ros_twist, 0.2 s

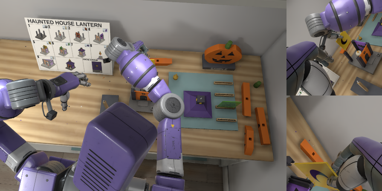R 631 -7 247, -9 -55 -83, 98 8 -16, 0, tips 15 40 124, 21 55 123, 5 54 120, -10 40 66. L 351 180 411, 0 0 -100, -91 42 0, 96, tips 15 12 123, 21 -106 124, 4 -106 125, -13 -107 122. Base. Camera 111 -113 1146, 36 8 -93, 20 -98 0

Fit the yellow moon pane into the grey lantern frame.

right_twist: {linear: {x: 0.000, y: 0.001, z: -0.008}, angular: {x: 0.00, y: 0.00, z: 0.00}}
right_gripper: {position: 0.000}
right_thumb: {thumb_x: 0.000, thumb_y: 0.000, thumb_z: 0.000}
right_index: {index_x: 0.000, index_y: 0.000, index_z: 0.000}
right_middle: {middle_x: 0.000, middle_y: 0.000, middle_z: 0.000}
right_ring: {ring_x: 0.000, ring_y: 0.000, ring_z: 0.000}
left_twist: {linear: {x: 0.000, y: 0.000, z: 0.000}, angular: {x: 0.00, y: 0.00, z: 0.00}}
left_gripper: {position: 0.096}
left_thumb: {thumb_x: 0.000, thumb_y: 0.000, thumb_z: 0.000}
left_index: {index_x: 0.000, index_y: 0.000, index_z: 0.000}
left_middle: {middle_x: 0.000, middle_y: 0.000, middle_z: 0.000}
left_ring: {ring_x: 0.000, ring_y: 0.000, ring_z: 0.000}
cmd_vel: {linear: {x: 0.000, y: 0.000}, angular: {z: 0.00}}
